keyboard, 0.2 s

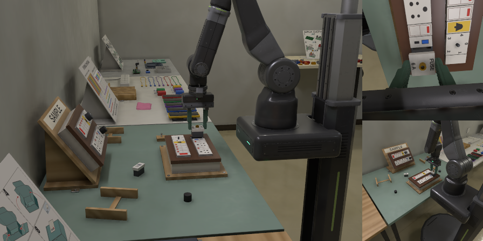R 57 437 1385, 0 100 0, -99 0 -12, 44. Base. Camera 544, 0 29 96, 100 1 0

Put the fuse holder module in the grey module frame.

> d1 f4 x10
